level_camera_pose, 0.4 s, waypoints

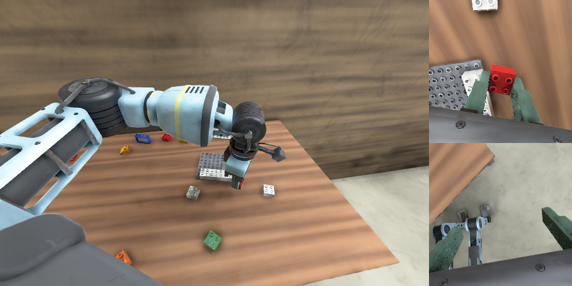R 405 254 -6, 1 100 0, 93 0 -36, 110. L 70 392 267, 0 100 -1, -46 -1 -89, 30. Base. Head 21 42. Camera 454, 0 67 74, 100 0 0
R601563248501600500593500464110 L518598317500600499454499411030 B500500500 E500500

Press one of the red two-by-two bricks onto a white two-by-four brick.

L515598328500600500488500401000
